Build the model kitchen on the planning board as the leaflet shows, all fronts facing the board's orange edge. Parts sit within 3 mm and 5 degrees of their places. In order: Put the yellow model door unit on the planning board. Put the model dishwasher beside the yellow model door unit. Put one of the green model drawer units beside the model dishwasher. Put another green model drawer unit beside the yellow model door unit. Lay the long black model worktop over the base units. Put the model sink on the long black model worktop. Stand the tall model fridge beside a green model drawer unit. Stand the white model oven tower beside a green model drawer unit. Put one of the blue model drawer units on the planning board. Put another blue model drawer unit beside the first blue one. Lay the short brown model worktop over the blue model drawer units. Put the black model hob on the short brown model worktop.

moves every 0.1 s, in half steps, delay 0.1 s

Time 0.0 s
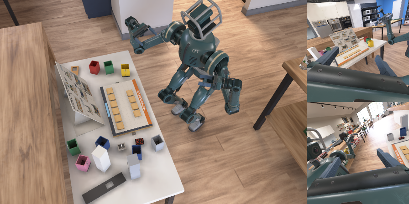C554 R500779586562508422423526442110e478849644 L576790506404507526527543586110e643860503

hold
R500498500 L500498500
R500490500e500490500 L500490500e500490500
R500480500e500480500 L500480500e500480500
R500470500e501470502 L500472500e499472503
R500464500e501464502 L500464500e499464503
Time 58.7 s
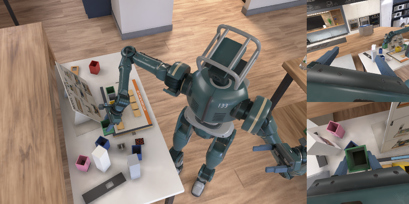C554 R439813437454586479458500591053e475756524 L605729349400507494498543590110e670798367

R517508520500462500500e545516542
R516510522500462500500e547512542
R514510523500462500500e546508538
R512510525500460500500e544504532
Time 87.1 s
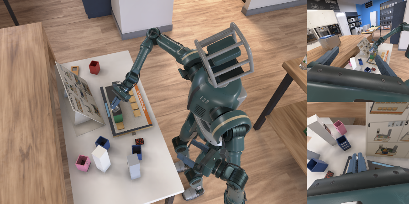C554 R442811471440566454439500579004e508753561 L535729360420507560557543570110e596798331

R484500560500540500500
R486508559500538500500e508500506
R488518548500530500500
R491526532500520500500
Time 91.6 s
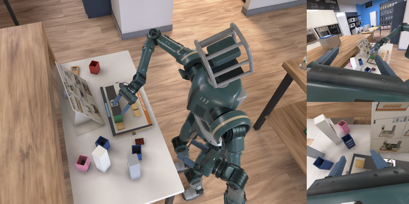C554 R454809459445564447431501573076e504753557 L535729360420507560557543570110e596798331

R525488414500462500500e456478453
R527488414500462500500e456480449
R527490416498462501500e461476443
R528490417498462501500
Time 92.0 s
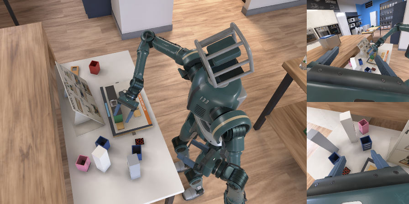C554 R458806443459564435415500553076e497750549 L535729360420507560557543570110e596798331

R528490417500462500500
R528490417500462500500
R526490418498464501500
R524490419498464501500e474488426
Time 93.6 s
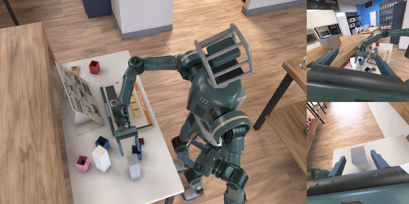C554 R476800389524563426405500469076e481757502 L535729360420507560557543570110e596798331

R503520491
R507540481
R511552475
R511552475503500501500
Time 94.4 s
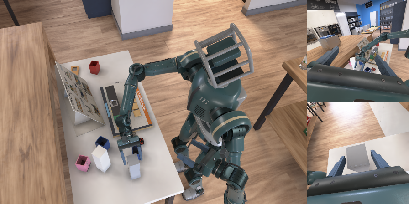C554 R479813382524564427405500469076e482764494 L535729360420507560557543570110e596798331

hold
R501504497
hold
hold
R500500500500500500460
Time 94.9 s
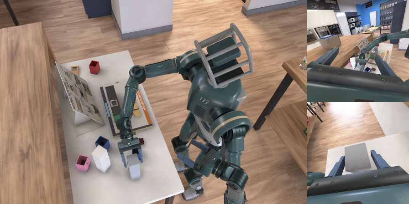C554 R479816381523564427405500469076e483766492 L535729360420507560557543570110e596798331

R500500500500500500460
R500500500500500500460
R500500500500500500460
R500500500500500500460
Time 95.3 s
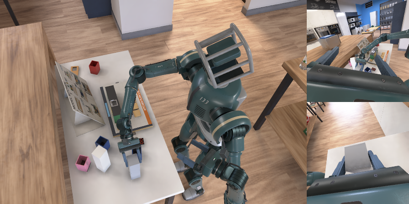C554 R479816381523564427405500469056e483766492 L535729360420507560557543570110e596798331

R500500500500500500490
R500494500500500500490
R500468500500500500490
R499436503500502500500e492454509
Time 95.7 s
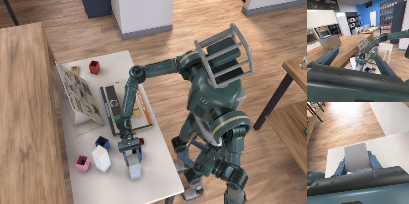C554 R479814380523564427405500469054e483764493 L534729360420507560557543570110e596798331

R494412513500508500500e490434520
R487400525500516500500e490422535
R479408540500526500500e495416556
R475422552500532500500e503408560
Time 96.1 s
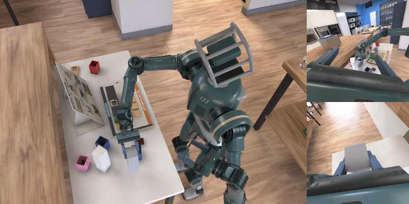C554 R476794386514564424402500481054e481748500 L534729360420507560557543570110e596798332

R475444559500536500500
R473458559500536500500
R471468560500536500500
R472478562502538499500
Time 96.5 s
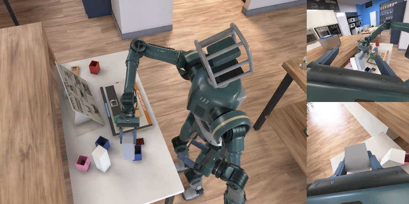C554 R471784399493564423400499508054e485729512 L535729360420507560557543570110e596798331

R474484563501538497500e531428532
R474486563501538497500e522464543
R472486564500540500500
R470484564500540500500
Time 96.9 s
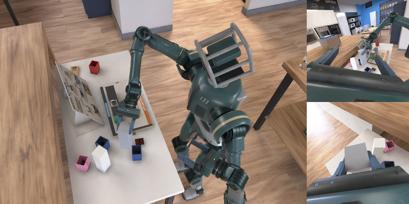C554 R465781412472564428407499536054e490719521 L535729360420507560557543570110e596798331

R470484562500538500500
R470484564500538500500e514506544
R473486566500538500500e515504541
R473484566500538500500e516500537
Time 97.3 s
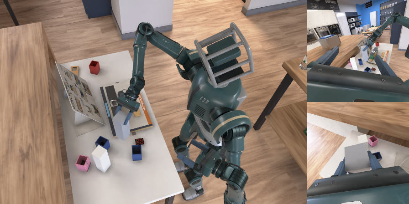C554 R459777426453563439420499560054e493721531 L535729360420507560557543570110e596798331

R473486566500538500500e516500531
R473486567500538500500e517496528
R473486567500538500500
R473484567502538499500
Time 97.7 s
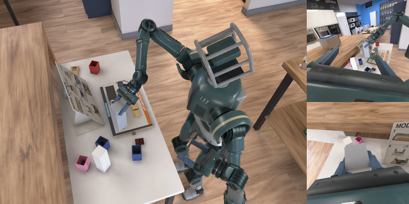C554 R454774441438563454440500580054e497721538 L535729360420507560557543570110e596798331

R475486567502538499500
R475486567500538500500
R476486569501538502500e513494515
R476484569500538500500e514490512
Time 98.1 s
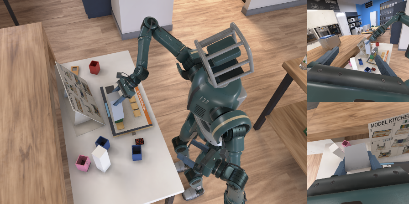C554 R449772454428563471462500593054e499721542 L535729360420507560557543570110e596798331

R478486568500538500500e513494513
R478486568500538500500e511494509
R478486568502538499500
R478484568502538499500
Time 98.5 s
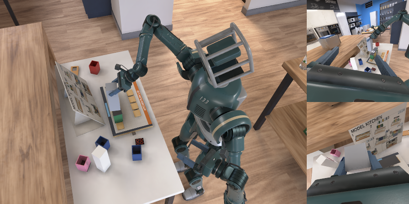C554 R444768470423563495493500600054e502719545 L535729360420507560557543570110e596798331

R478484570500540500500
R480484567501538502500
R480486567501538502500
R480486569500538500500e505496503
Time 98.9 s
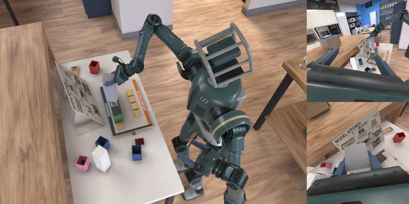C554 R440765483424563514518499598054e503719546 L535729360420507560557543570110e596798331

R480484569500538500500e506492500
R482484569502538499500e504494499
R484484566502538499500e499498498
R484484566500538500500e499496498
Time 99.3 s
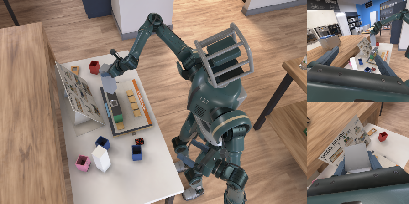C554 R436762499431563535545499589054e504719547 L535729360420507560557543570110e596798331

R484486566500538500500
R484486568501538502500
R484488568503538501500
R484490566502538499500
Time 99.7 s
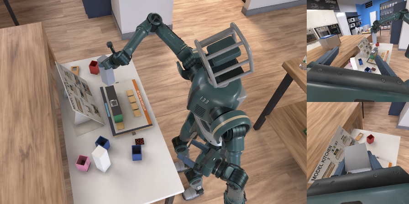C554 R433759513443563553568500573054e504718547 L535729360420507560557543570110e596798331

R485498566500538500500
R487512565500538500500
R486532561500536500500e489510491
R487548557501532502500e483514487
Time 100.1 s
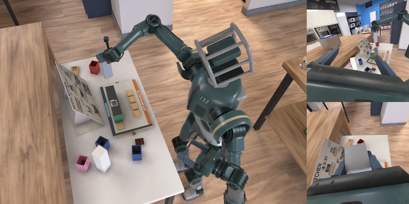C554 R430762529463564568588499548054e502720545 L535729360420507560557543570110e596798331

R489562545501526502500
R494572533500520500500
R497576524500514500500
R499578515500510500500e483544499
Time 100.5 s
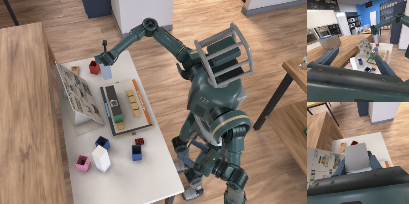C554 R428776537474563573594500534054e498726544 L535729360420507560557543570110e596798331

R499578509
R500580506500502500500
R501580504e487544498
R502578499e486546496
